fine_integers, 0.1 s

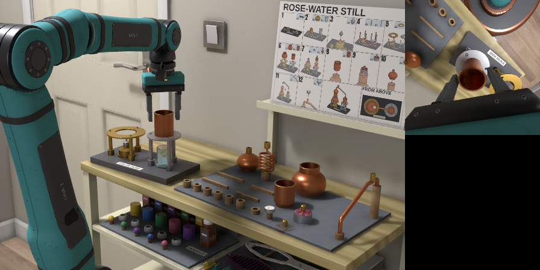R 424 180 169, 0 0 -100, -91 41 0, 66. Camera -443 -1133 598, 58 76 -29, 80 -61 0
42444,17991,16863,17047,-26366,2,6561

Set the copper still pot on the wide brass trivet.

42411,17964,17462,17056,-26377,-5,6561
